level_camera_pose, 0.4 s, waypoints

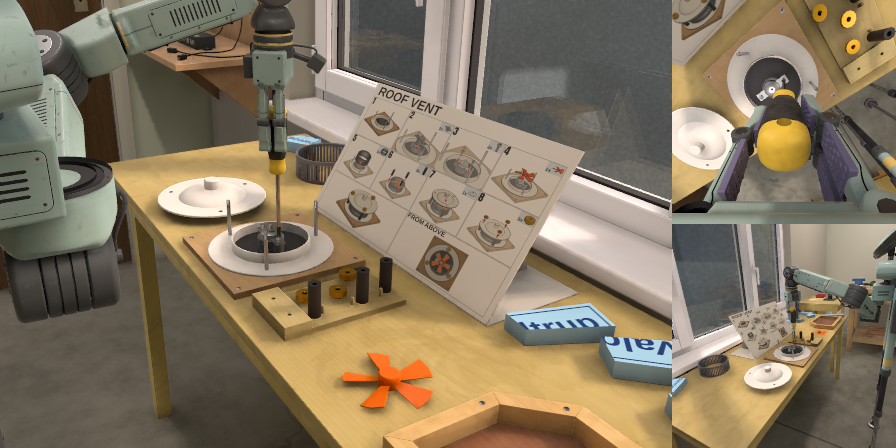R -99 334 1122, 0 100 0, -11 0 -99, 35. Base. Camera 568, 0 40 92, 100 -1 0
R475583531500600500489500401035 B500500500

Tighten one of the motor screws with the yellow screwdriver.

R475583530500600500570500429026
